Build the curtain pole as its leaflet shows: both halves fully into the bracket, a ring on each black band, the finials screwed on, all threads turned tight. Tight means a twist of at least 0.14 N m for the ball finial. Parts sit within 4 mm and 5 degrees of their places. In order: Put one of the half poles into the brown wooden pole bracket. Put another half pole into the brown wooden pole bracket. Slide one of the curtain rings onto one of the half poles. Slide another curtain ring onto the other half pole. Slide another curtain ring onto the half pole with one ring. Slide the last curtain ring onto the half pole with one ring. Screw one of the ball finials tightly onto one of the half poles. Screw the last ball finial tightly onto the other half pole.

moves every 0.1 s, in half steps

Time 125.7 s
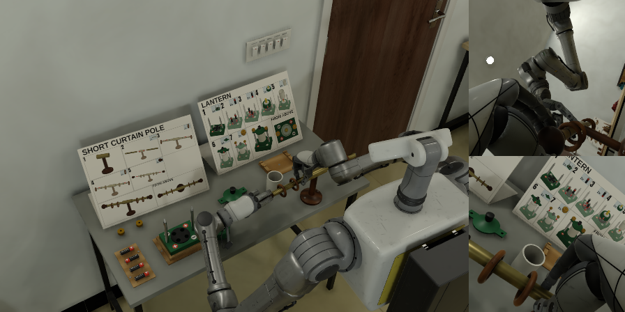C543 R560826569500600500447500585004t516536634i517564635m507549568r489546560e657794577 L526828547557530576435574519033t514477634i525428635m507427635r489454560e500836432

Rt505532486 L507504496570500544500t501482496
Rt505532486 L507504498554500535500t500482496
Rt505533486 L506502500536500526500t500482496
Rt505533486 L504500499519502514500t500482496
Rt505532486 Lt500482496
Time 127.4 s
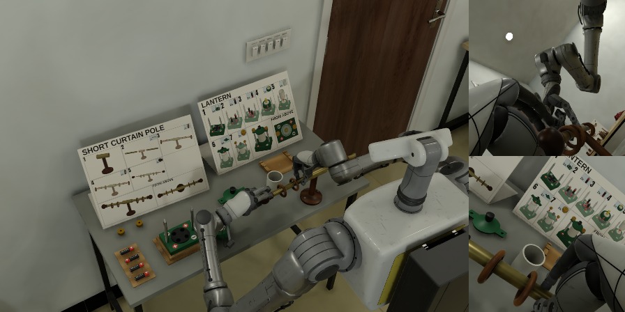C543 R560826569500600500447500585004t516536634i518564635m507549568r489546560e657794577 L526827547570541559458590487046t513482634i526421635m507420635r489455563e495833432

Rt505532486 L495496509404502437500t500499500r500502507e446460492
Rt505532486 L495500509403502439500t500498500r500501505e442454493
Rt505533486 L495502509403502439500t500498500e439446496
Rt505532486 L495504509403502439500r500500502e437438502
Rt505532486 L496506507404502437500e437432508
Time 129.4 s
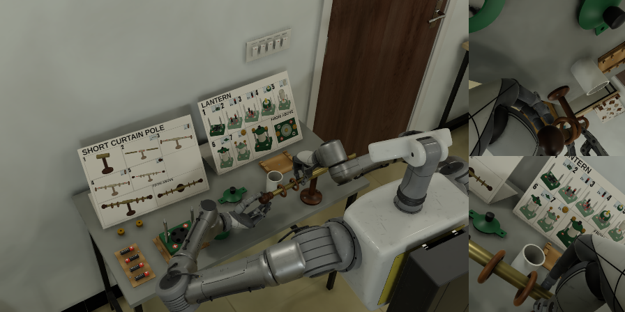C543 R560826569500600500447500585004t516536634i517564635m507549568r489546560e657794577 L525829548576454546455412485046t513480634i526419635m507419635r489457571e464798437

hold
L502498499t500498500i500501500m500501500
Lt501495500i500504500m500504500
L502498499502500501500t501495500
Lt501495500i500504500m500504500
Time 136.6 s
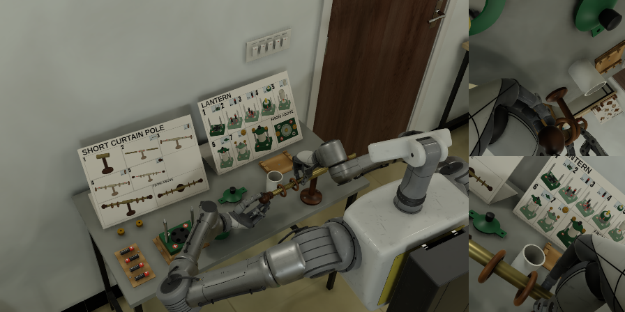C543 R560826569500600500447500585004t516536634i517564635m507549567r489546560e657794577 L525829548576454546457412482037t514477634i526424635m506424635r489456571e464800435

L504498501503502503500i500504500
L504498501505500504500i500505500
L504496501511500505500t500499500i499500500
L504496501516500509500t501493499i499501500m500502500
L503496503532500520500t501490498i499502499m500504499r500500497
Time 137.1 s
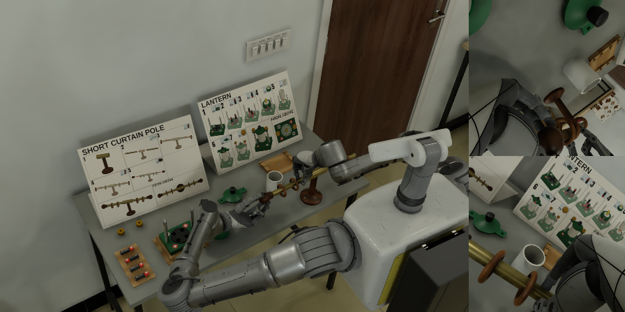C543 R560826569500600500447500585004t516536634i517564635m507549567r489546560e657794577 L525829548579454541462412473036t514476634i525426636m506423635r489456571e465801436

L501496504551500532500t501491498
L500494506575498548500t500492499i500505499m500504499r500500497
L498490508593498559500t500490499i500506499m500504499r500500497e533546487
L500488506601498566500t500488498i500507499m500505499r500500497e539552487
L501486504603496567500t501486497r500500497e550560488
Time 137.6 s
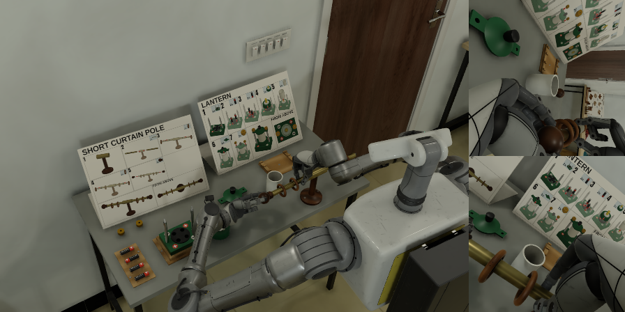C543 R560826569500600500447500585004t516536634i517564635m507549567r489546560e657794577 L525828549596477513498445416034t514475634i526427635m506424635r489456566e472811433

L502486501606496565500t501485496i499508498m500506498r500499497e558568488
L504484499606498565500t501483496m500507498r500499497e564570494
L506486495606498565500t501484497i499509498r500499497e568568502
L506486494606498565500t500484497r500499497e571564507
L507488492604498565500t500484497e571558513
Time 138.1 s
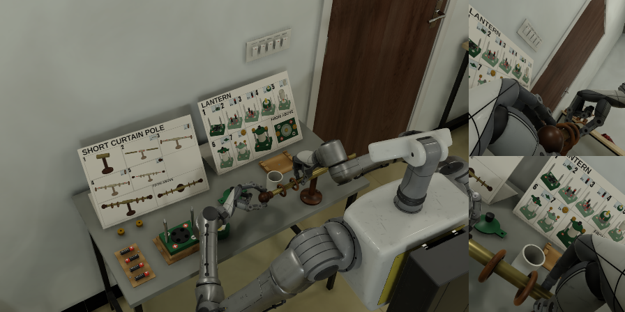C543 R560826569500600500447500585004t516536634i517564635m507549567r489546560e657794577 L525827548596524516505539408033t514475634i526426636m507424635r489455561e487827431

L509492490604498565500t500484496r500499499e568552518
L509494490606498565500t500484496e565544522
L510496488606500565500t500484496
L510498488603500567500t500484496
L508500488603500567500t500484496
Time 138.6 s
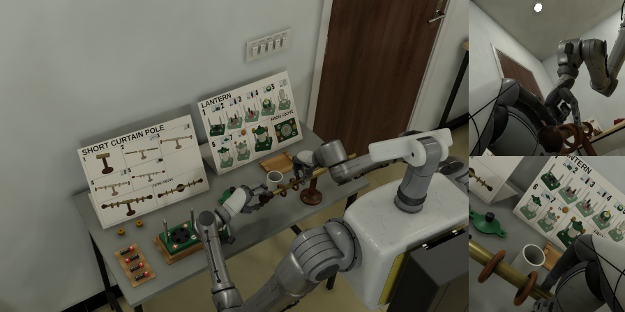C543 R560826569500600500447500585004t516536634i517564635m507549567r489546560e657794577 L526827547572544553464590474033t514474634i526426636m507424635r489454561e504838434

L507502490605500567500t500484496
L507506492602500564500t500485496
L506506494589500558500t500485496
L504504495573500549500t500485496
L503504497552502535500t500485496
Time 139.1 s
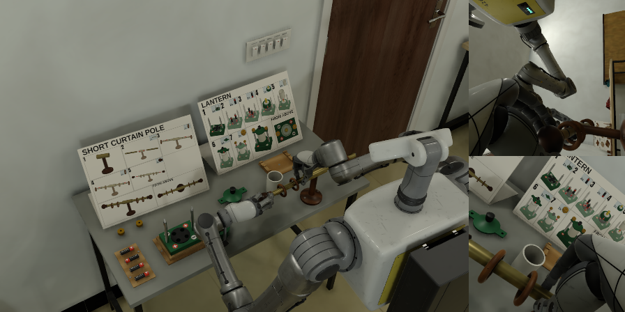C543 R560826569500600500447500585004t516536634i517564635m507549567r489546560e657794577 L526828546554520582425556536033t514474634i526426636m507424635r489454561e513843439

L503502497535502523500t500485496
L503500497517500513500t500485496
Lt500485496
Lt500485496
L501498498500502500500t500484497
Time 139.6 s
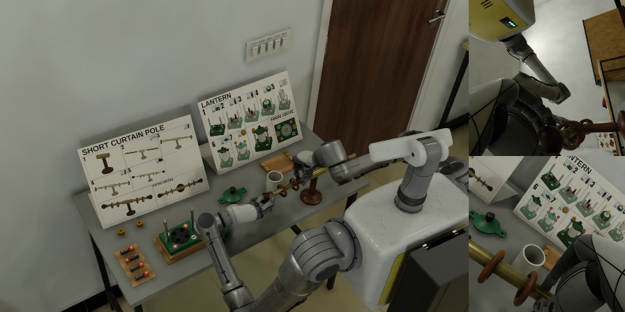C543 R560826569500600500447500585004t516536634i517564635m507549567r489546560e657794577 L526828546553515583421546542033t514475634i526426636m507424635r489454561e514843440

Lt500484497
Lt500485497
Lt500484496
Lt500488497i499507498m500506498
L501498498498500499500t500496499i500502499m500502499e492498498
L501496496493500496500t500501500i500499500m500499500e491496495
L501494496481500488500
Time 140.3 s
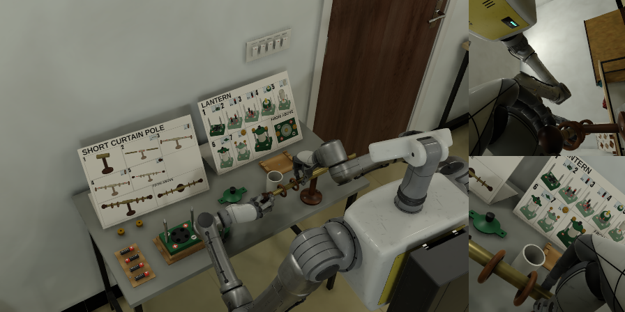C543 R560826569500600500447500585004t516536634i517564635m507549567r489546560e657794577 L526828546554516583422547541035t514476634i527425635m507423635r489454561e513842439

L501490498463500476500t500501500i500499500m500499500
L500490500435500459500i500499500m500499500
L499488504410502444500t500502500i500497500m500497500
L498490508399502434500t499504500i500494500m500495500r500501503
L497492510395500433500t499504500i499494500m500497500r500501506
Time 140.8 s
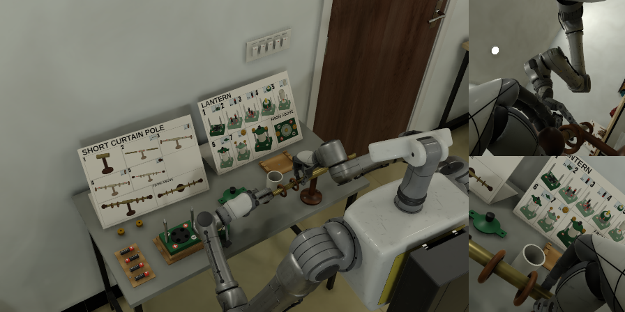C543 R560826569500600500447500585004t516536634i517564635m507549567r489546560e657794577 L526827546566540564449586499042t514479634i526422636m507420635r489454561e508840437

L497494510395500433500r500501506e454478480
L495496509395500433500t500499500r500501506e448472480
L495500511395500433500t500499500r500501505e445468481
L495504509397500433500r500501504e443462483
L495506509397498433500e438454483
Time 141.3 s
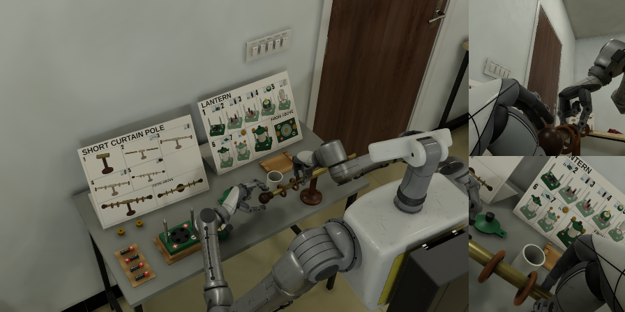C543 R560826569500600500447500585004t516536634i517564635m507549567r489546560e657794577 L525827547591534523497562421046t513480634i526418636m507418635r489456570e494833432

L498508508395498433500
L500510506394500435500
L501510502394500435500
L500510500394500435500e434434503
L502512499395500433500e436432510
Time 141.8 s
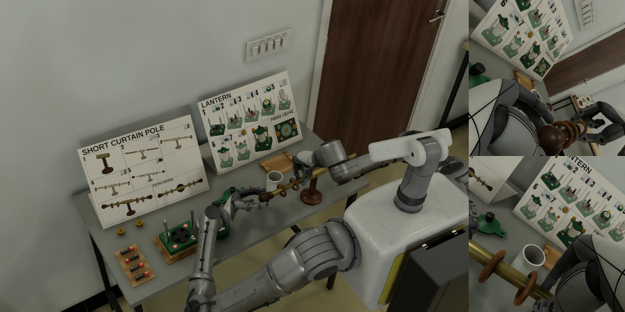C543 R560826569500600500447500585004t516536634i517564635m507549567r489546560e657794577 L525828548599489510506469405046t513481634i526418636m507418635r489456571e478818430

L503512497396500435500
L504510493398500436500
L506506494410500444500
L506504494426502455500
L506500495447502467500
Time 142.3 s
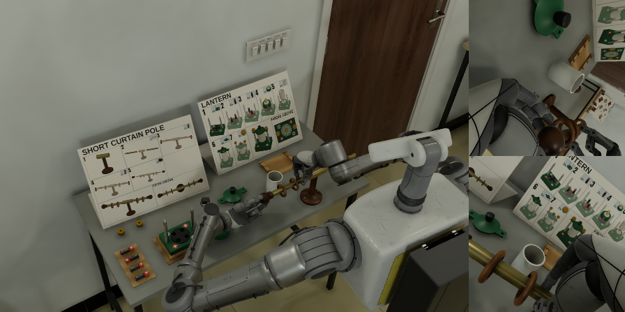C543 R560826569500600500447500585004t516536634i517564635m507549567r489546560e657794577 L525829548583456535472414458046t513481634i526418636m507418635r489456571e467805433

L506500495465502479500
L505498497480502490500
hold
L502498501500500500500
hold
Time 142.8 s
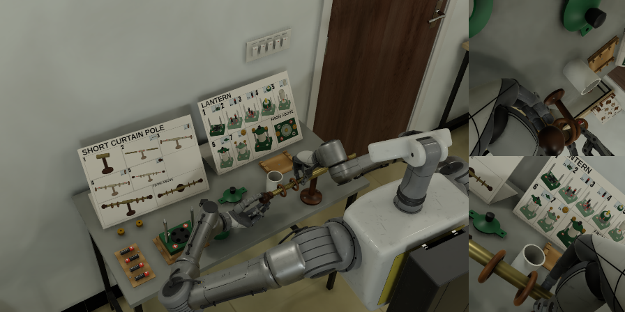C543 R560826569500600500447500585004t516536634i517564635m507549567r489546560e657794577 L525829548579454542462411474046t513481634i526418636m507418635r489456571e466802435

hold
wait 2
L504496499
L506496500
hold
hold
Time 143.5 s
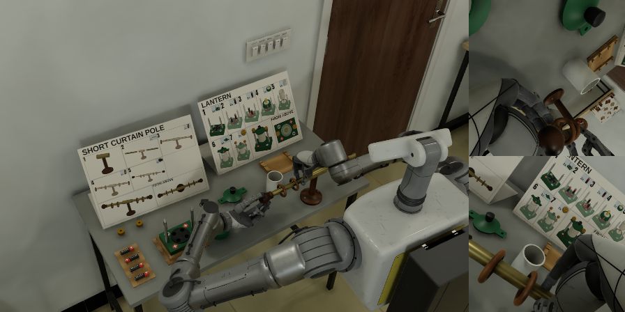C543 R560826569500600500447500585004t516536634i517564635m507549567r489546560e657794577 L525829548579454542462411474046t513481634i526418636m507418635r489456571e466802435

hold
Lt501496500i500504500m500503500
Lt501495500i500506500m500505500
L504498499502502501500t501495500
Lt501496500i500506500m500505500
L504498501503500503500t500501500i500506500m500505500
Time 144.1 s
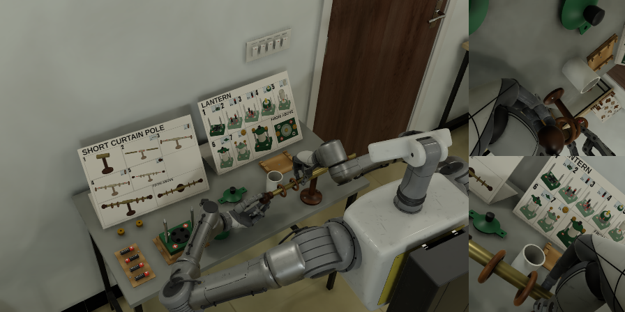C543 R560826569500600500447500585004t516536634i517564635m507549567r489546560e657794577 L526829548579454541462411473036t514477634i526425636m507424635r489456571e466803435

L502498501505500504500i500506500m500502500
L502498501508500507500t500494499i500502499
L502498501515500511500t501486498i499503499m500503499r500500498
L501496502533500521500t502479496i499506498m500506498r500500497
L501494504551500532500t502481496i499509498m500507497r500500497e518526497
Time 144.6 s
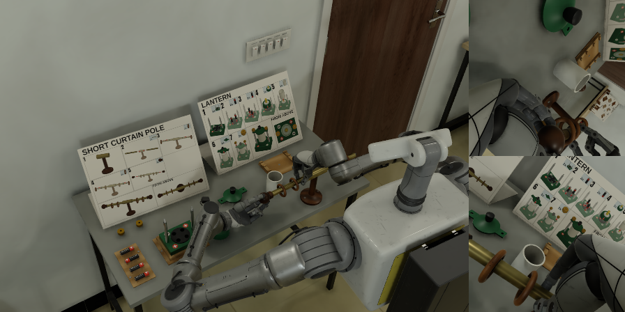C543 R560826569500600500447500585004t516536634i517564635m507549567r489546560e657794577 L525829548584457532472414457034t514475634i526426636m507425635r489456569e467805434

L500492506574500545500t502482496i499511498m500509497r500500497
L500490506591498557500t501482496i499511497r500500497e535548490
L501488504600496564500t501484496i499509498m500508498r500500497
L503486503602496564500t501482496i499510498r500500497
L504486501600498562500t502481496r500499497
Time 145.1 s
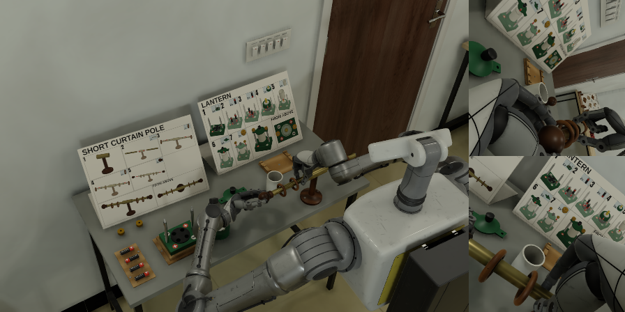C543 R560826569500600500447500585004t516536634i517564635m507549567r489546560e657794577 L525828549599490509506470405033t514475634i526426636m507426635r489456564e476816431

L504486499600498562500t502481496r500499497
L507486496600498562500t502481495m499508497r500499497e563558505
L508486494602498564500t502481495i498510497r500499498
L509488492602498564500t502481495
L509490490602500564500t502482495r500498499
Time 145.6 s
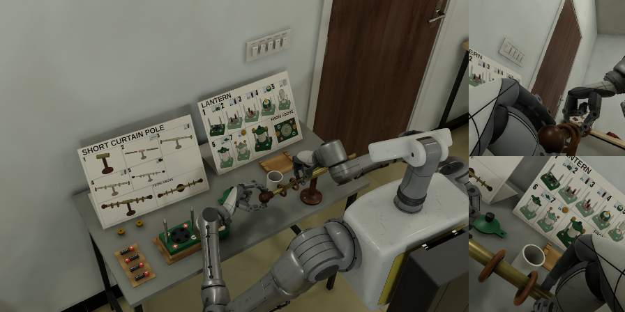C543 R560826569500600500447500585004t516536634i517564635m507549567r489546560e657794577 L526827548591534523499559419033t514475634i525426636m506426635r489454561e493831432

L510494488600500564500t502482496
L510496488600500562500t501482496
L509500490600500562500t501482496e545526524
L509502490602500564500t501481496
L509502490601500566500t501481496
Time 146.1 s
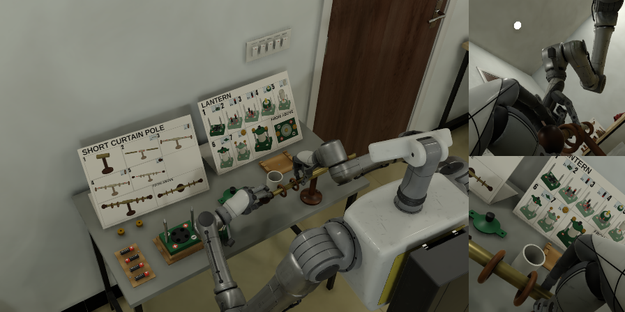C543 R560826569500600500447500585004t516536634i517564635m507549567r489546560e657794577 L526827547567541562453588492033t514475634i525426635m506426635r489453560e507840436

L509504490598500563500t501481496
L508506494586500555500t501481496
L506506495572500547500t501481496
L503504497552500535500t501481496
R504498501 L502502499536500526500t501481496
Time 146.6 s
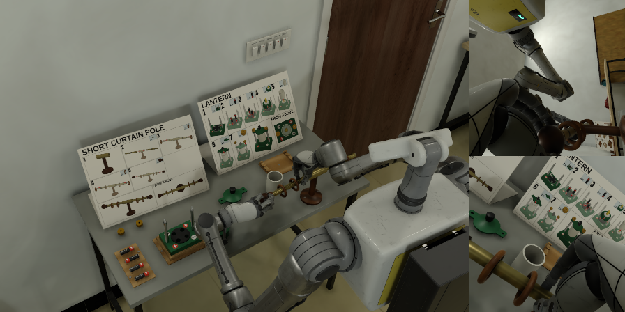C543 R560826569500600500447500585004t516536634i517564635m507549567r489546560e657794577 L527828547553517583423551539033t514475634i525426635m506426635r489453560e514843439

L502500499519502514500t501484496i499508498m500506498
Lt501484496
L502498499500500500500t500487497i500507498m500505498
Lt500487497
Lt500490498i500505499m500504499
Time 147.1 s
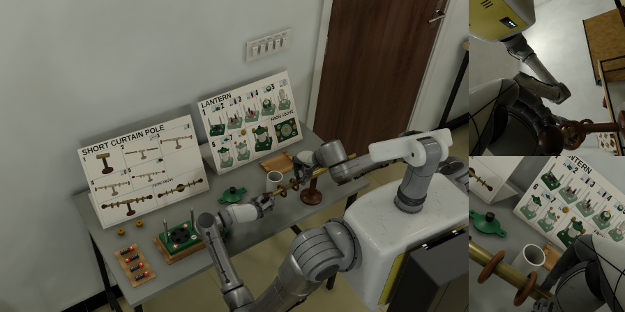C543 R560826569500600500447500585004t516536634i517564635m507549567r489546560e656794577 L527828547553515583421546542034t514476634i526426635m507426635r489453560e514843440

L502498499498500499500t500496500i499502500m500501500
L503498497493500496500t500500501i499500500m500499500
L503496497479502487500t500501500i499499500
L502492499463502476500m500499500
L499490502437502460500t500500499i500498500m500499500
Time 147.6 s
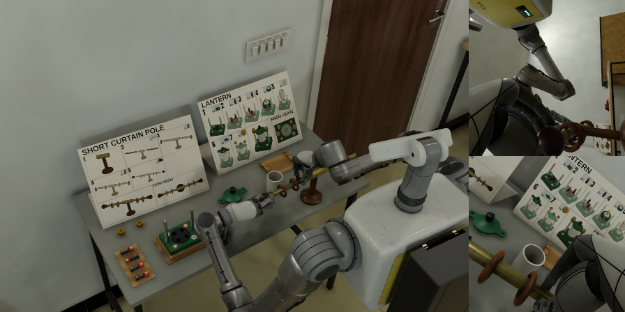C543 R560826569500600500447500585004t516536634i517564635m507549567r489546560e656794577 L527828546556525579428562532038t514478634i525425636m507424635r489453560e513843439

L499488504412500444500t500502499i500497500m500497500e471488487
L496490507398500436500t499504499i500494500m500495500r500501503e463484483
L496492507397500433500m500495500r500503506e462482482
L495494509397500433500t500501500r500503507e459478483
L495496509397500431500t500499501r500502507e453474482
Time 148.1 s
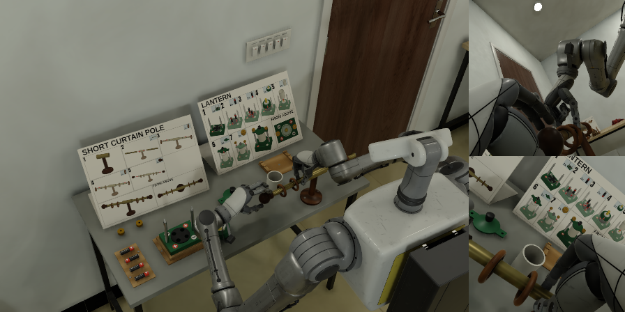C543 R560826569500600500447500585004t516536634i517564635m507549567r489546560e657794577 L526827547579544543474587457047t513482634i525419636m507418635r489456567e504838435

L495498509397500433500r500501505
L495502509397500433500
L497504510399500434500t500499500r500500502
L498508508397500433500
L498510506396500435500e431444492
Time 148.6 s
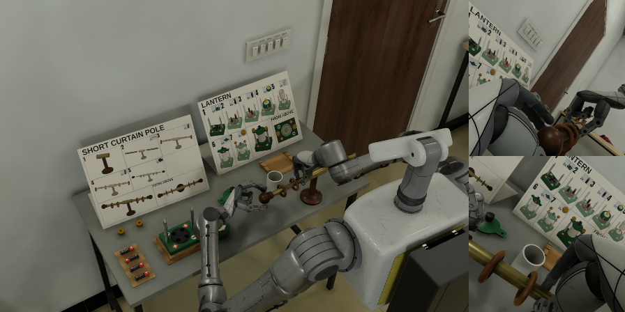C543 R560826569500600500447500585004t516536634i517564635m507549567r489546560e657794577 L526827548598514511508520402046t513480634i525419636m507418635r489457571e489829431

L499510502396500435500e428436495
L502510501396500435500
L502510499396500435500
L503510497396500435500
L504508495398502436500
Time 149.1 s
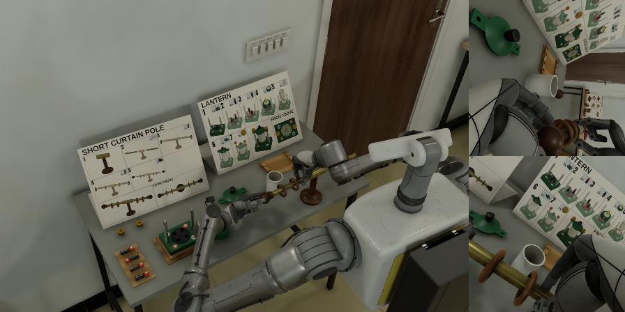C543 R560826569500600500447500585004t516536634i517564635m507549567r489546560e657794577 L525828548592467520491432427045t513480634i525419636m507418635r489457571e474813431

L506506494410502444500e461448519
L506504494428502455500e469456518
L506502495447502467500
L505500497465502479500
L503498497482500490500
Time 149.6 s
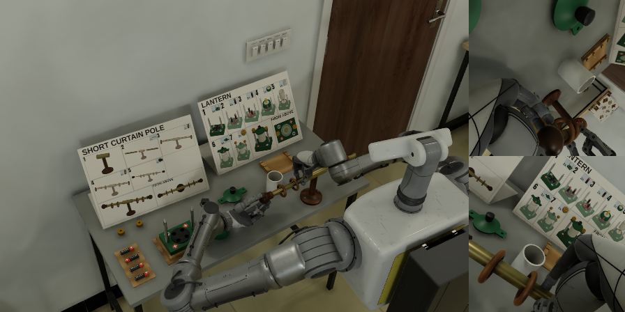C543 R560826569500600500447500585004t516536634i517564635m507549567r489546560e657794577 L526829548579454540464412470045t513480634i525419636m507418635r489457571e467804434

L502498499493500496500
hold
hold
L502498499501500502500t500498500i501502500m500502500
Lt501495500i501505500m500505500
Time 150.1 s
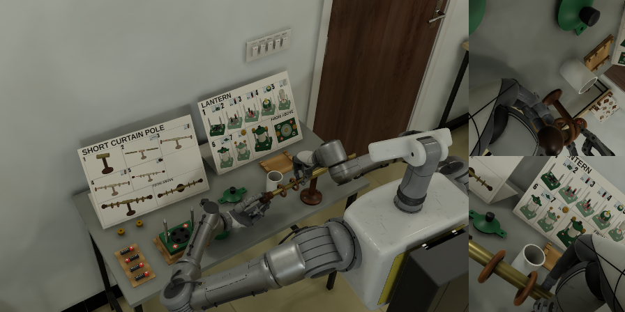C543 R560826569500600500447500585004t516536634i517564635m507549567r489546560e657794577 L525829548579454540464411471044t514479634i526420636m507419635r489457571e467803434

L504498499501502502500t501495500i500505500
L504498499504502501500t501495500i500506500m500505500
Lt500500499i500506500m500505500
L502500501505500504500t500501500i500506500m500505500
L502498501510500507500t500495499i499502499m500501499
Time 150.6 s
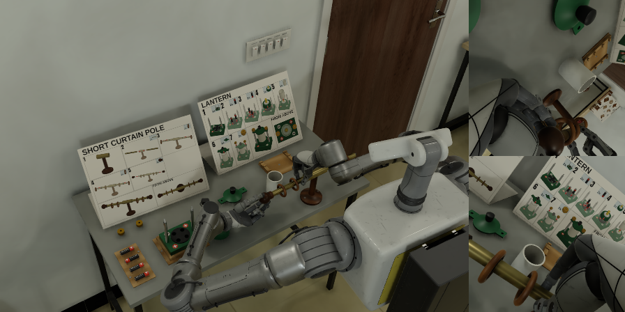C543 R560826569500600500447500585004t516536634i517564635m507549567r489546560e657794577 L526829548580454538465412468036t514478634i526427636m507426636r489457571e467804435

L502498501517500512500t501486498i499503499m500502499r500500498
L501496502532500520500t502479496i499505498m500505498r500500497
L501494504551500532500t502481496i499508498m500507498r500500497
L500492506572500547500t502482496i499509498m500508497r500500497
L500490506590498556500t501482496r500500497e536548492
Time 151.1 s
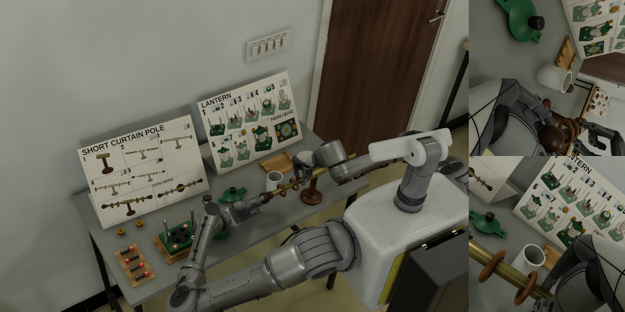C543 R560826569500600500447500585004t516536634i517564635m507549567r489546560e657794577 L525829549592466520488428432033t514475634i526426635m507425635r489456567e471809433

L501486504598496561500t501482496r500500497e545556491
L503486503600496562500t501482496r500500497e552560493
L504484499600498562500t501482496r500499497
L505486497600498562500t501482496r500499497
L507486496600496562500t501482496r500499497
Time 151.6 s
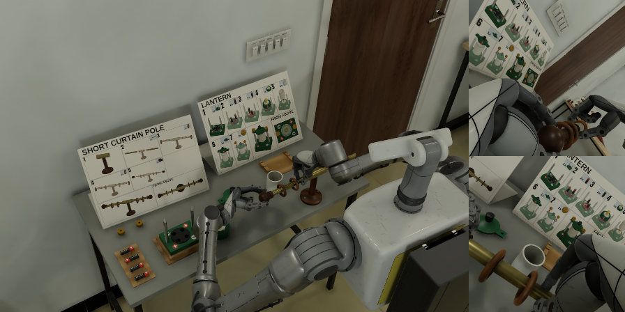C543 R560826569500600500447500585004t516536634i517564635m507549567r489546560e657794577 L526827548599510510509510401033t514474634i526426635m507425635r489456563e484824431

L508488494600496562500t501482496r500499498
L509488492600498564500t501482496e560548516
L509492492600498564500t501482496r500498499e554540521
L509492490600500562500t501482496
L510496488600500562500t501482496
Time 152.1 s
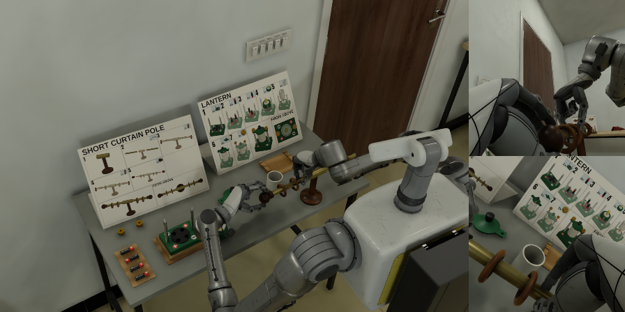C543 R560826569500600500447500585004t516536634i517564635m507549567r489546560e656794577 L526827548582542538482582446033t514474634i526426635m507425635r489453560e500836434

L510498488599500561500t501482496
L512500489600500564500t501483496
L509502490598500563500t501483496
L509504492598500563500t501482496
L508506494586500555500t501483496
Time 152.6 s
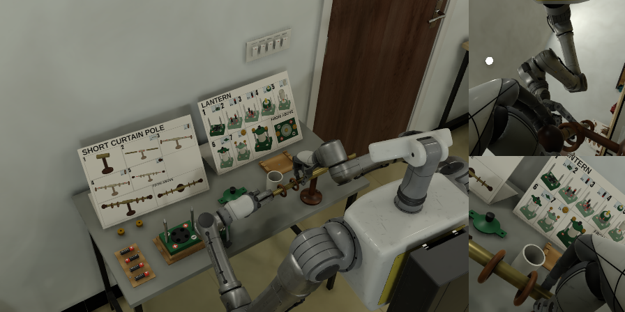C543 R560826569500600500447500585004t516536634i517564635m507549567r489546560e656794577 L527828547560534572439578514033t514474634i526426636m507425635r489453560e512842438

L506504495572500547500t501483496
L505502497552502535500t501483496
L505502497537502524500t501483496
L504500499519500512500t501482496
Lt501482496
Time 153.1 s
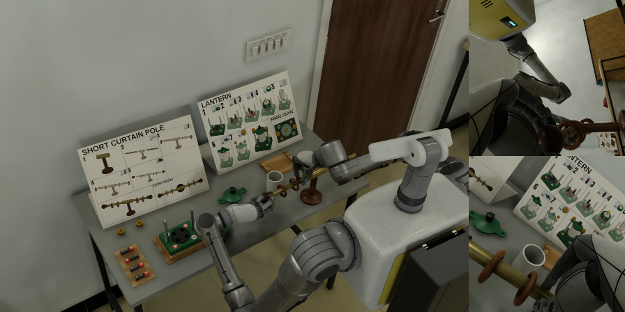C543 R560826569500600500447500585004t516536634i517564635m507549567r489546560e656794577 L527828547553514584421546542033t514474634i526426636m507425635r489453560e515843440

L502498499t501482496
Lt501482496
Lt500487497i499507498m500506498
L505496497496502499500t500496499i500502499m500502499
L505494497493502496500t500501500i500499500m500499500e488496498
L503492497481500488500
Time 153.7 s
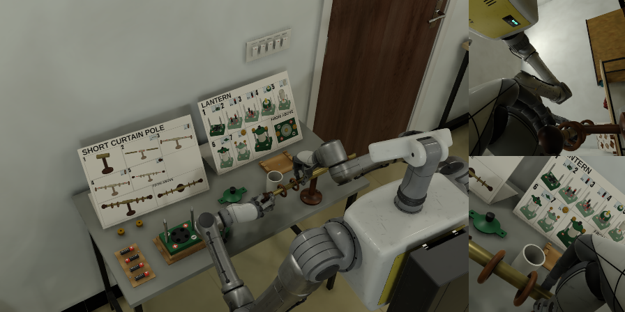C543 R560826569500600500447500585004t516536634i517564635m507549567r489546560e656794577 L527828547554517583423549540036t514477634i526425635m507424635r489453560e514843440

L502492499465500477500i500499500m500499500
L502490501439502461500t500499500i500499500m500498500
L499490504418502448500t500501500i500497500m500497500
Rt506533485i506470486 L496492505405502440500t499503499i500493500m500495500r500501503
L496492507404500437500i500494500r500501506
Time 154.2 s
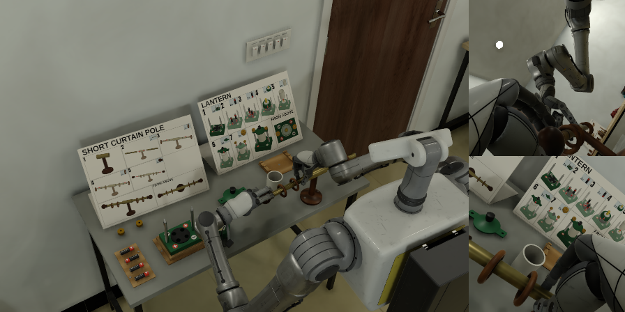C543 R560826569500600500447500585004t516536634i517564635m507549567r489546560e657794577 L527827547567541562452587494044t514480634i526420635m507420635r489454562e509841437

L495494509404500437500t500502499r500501506
L495496509406500438500r500501506
L495498509404500437500t500499500r500502505e451472483
L495500509403500439500r500502504e445466481
L495504509403500439500e442462485
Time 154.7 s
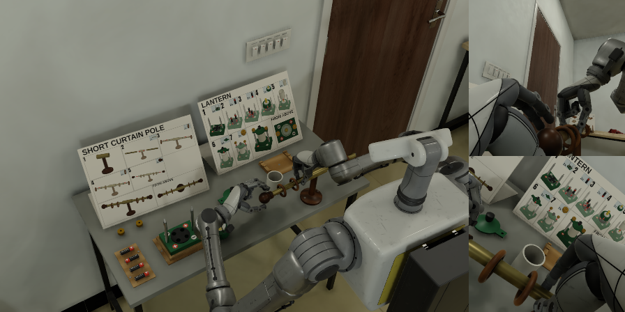C543 R560826569500600500447500585004t516536634i517564635m507549567r489546560e656794577 L526827548590535524496564423046t514480634i526418635m507419635r489456571e498835433

L498506508403500439500e441460486
Rt505533485 L498508506405498440500e441454488
Rt505533485 L499508504405498440500e440450492
Rt505533485 L499510504403500439500e438444498
Rt505533485 L499510502403500439500e441442503
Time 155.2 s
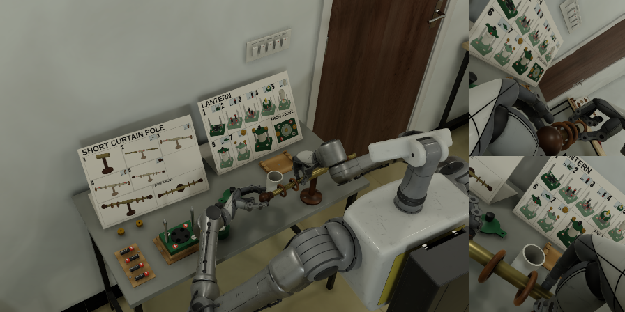C543 R560826569500600500447500585004t516536634i517564635m507549567r489546560e657794577 L526828549599494509508480402046t514480634i526418635m507419635r489457571e483823431

Rt505533485 L501510498403500439500e444442506
Rt505533485 L504510495407500442500e450444508
Rt505533485 L504508495416500447500e459450513
Rt505533485 L505506497428500455500
Rt505533485 L505504497447500467500
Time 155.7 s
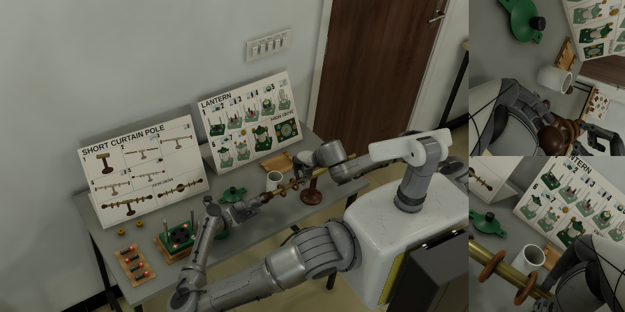C543 R560826569500600500447500585004t516536634i517564635m507549567r489546560e657794577 L526829549588461527483420442046t514480634i526418635m507419635r489457571e471810432

Rt505533485 L503500497465500479500
Rt505533485 L503500497482500490500
Rt505533485
Rt505533485 L504498499500502500500
Rt505533485
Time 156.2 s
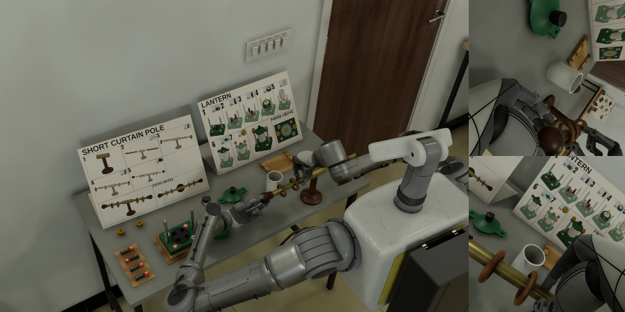C543 R560826569500600500447500585004t516536634i517564635m507549567r489546560e657794577 L526829548585458531476416452046t514480634i526418635m507419635r489457571e469807433

Rt505533485
Rt505533485 Lt500499500i500502500m500501500
Rt505533485 Lt501496500i500505500m500504500
Rt505533485 L502498501
Rt505533485 Li500505500m500504500
Rt505532485 L502498501502500501500t500501500i500505500m500504500
Rt505532485 L502498499504502501500i500505500m500504500
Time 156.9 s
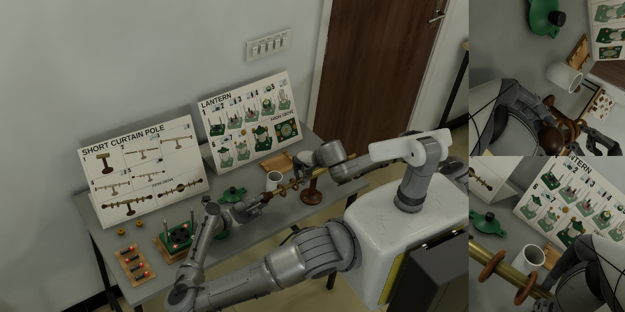C543 R560826569500600500447500585004t516536634i517564635m507549567r489546560e657794577 L526829549586458531476416451037t514478634i526425635m507424635r489457571e469808433

Rt505532485 L502498499505502504500i500505500m500504500
Rt505532485 L502498501510500507500t500497500i499501500m500501500
Rt505532485 L501498502518500510500t501490499i499504499m500503499r500500498
Rt505532485 L501496502533500521500t501483497i499506498m500505498r500500497
Rt505532485i506469485 L501492502549500532500t501483496i499509497m500507497r500500497
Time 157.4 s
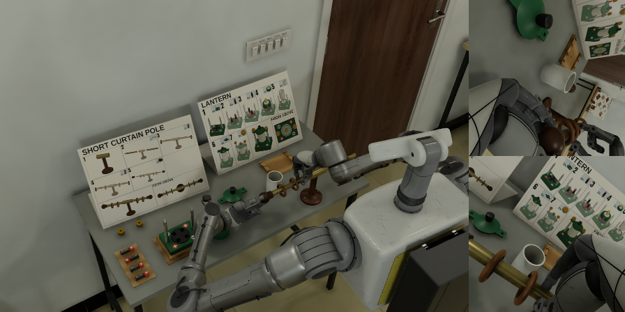C543 R560826569500600500447500585004t516536634i517564635m507549567r489546560e657794577 L525829549589462524483422440034t514477634i526427636m507426635r489457569e471810433

Rt505532485 L501490502568498544500t501483496i499510497m500508497r500500497
Rt505532485 L501488504584498553500t501484497r500500497
Rt505532486 L501488502591498557500t501484497r500500497e547552497
Rt505532486 L502486501591498557500t501484497r500500497e550552501
Rt505532486 L505486497591498557500t501484497r500499497e556554502
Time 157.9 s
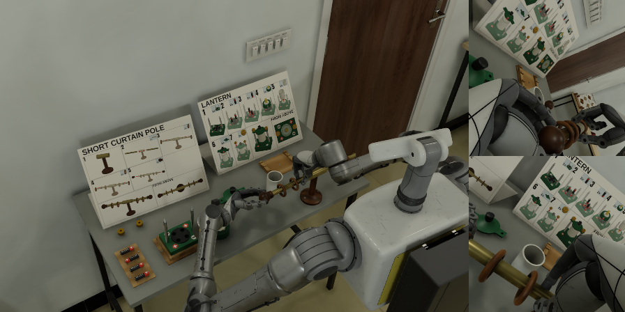C543 R560826569500600500447500585004t516536634i517564635m507549567r489546560e657794577 L525828549600495508507480402033t514476634i526427635m507426635r489457565e481822431

Rt505532485 L506488495593498558500t501484497r500499497e561554506
Rt505532485 L506488494593498558500t501483497e562550510
Rt505532485 L506490494593498558500t500483496r500499498e560546514
Rt505532485 L509490492591498557500t500483496e557540519
Rt505532486 L509492490591498557500t500483496r500499499e554536521
